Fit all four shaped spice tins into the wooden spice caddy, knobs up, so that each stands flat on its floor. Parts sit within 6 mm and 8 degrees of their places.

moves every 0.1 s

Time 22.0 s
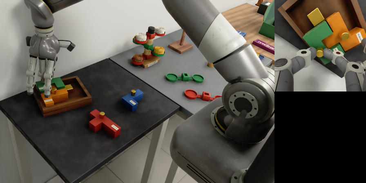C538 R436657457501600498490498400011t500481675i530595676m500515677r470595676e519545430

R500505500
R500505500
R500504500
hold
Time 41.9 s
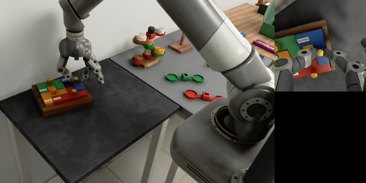C538 R461659462501600502597498524011t500481675i530594676m500515677r470595676e513533399

R500502500
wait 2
Rt500511496m500483493
Rt500499500m500499500
Rt500498500m500501500
Rt500497500m500502500
Rt500497500m500503500
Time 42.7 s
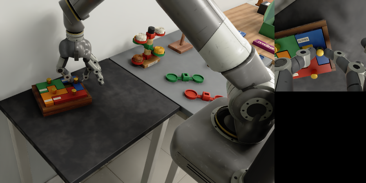C538 R461659462501600502597499524015t500479675i530594676m500517678r470595676e513533399

Rt500495500i500509496m500506500r500508496
Rt500495500i500519490r500519490
Rt500497500i500518490r500520488
Ri500516490r500518488
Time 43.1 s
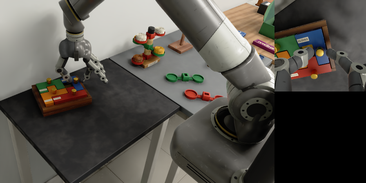C538 R461659462501600502597499524026t500474675i530611667m500523678r470613666e513533399

Ri500512491r500512491
R500498500i500510492r500508493
R501494500i500507494r500504496
R504484498r500502498
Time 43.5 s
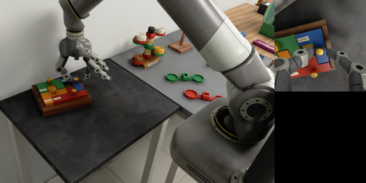C538 R462657462501600502597498524026t500474675i530623658m500523678r470620661e513533399

R508470494r500503497
R515459489499500500500r500503497
R521454484r500505496
R523458483499500500500
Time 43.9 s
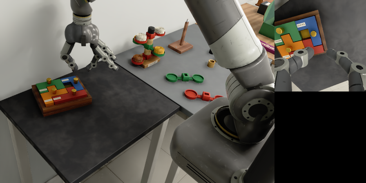C538 R469639457500600502597500524026t500474675i530624657m500523678r470621661e523521394

R522468484r500505496
R518480488498500499500r500504496
R511491492r500502498
R505498497
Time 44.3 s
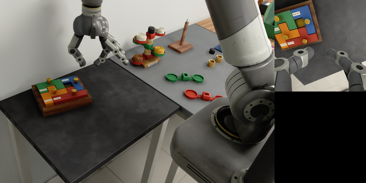C538 R475632453500600500597500524026t500474675i530624657m500523678r470624657e533514390

R501500499
hold
hold
hold
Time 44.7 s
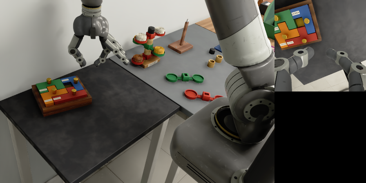C538 R475632452501600500597499524026t500474675i530624657m500523678r470625657e533514390

hold
hold
hold
hold
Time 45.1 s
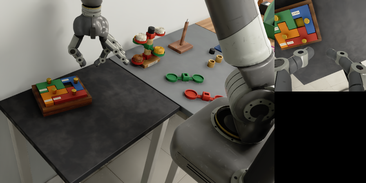C538 R475632452501600500597499524026t500474675i530624657m500523678r470625657e533514390

hold
hold
hold
hold
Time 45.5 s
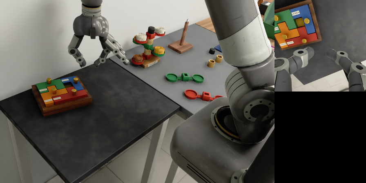C538 R475632452501600500597499524026t500474675i530624657m500523678r470625657e533514390

done
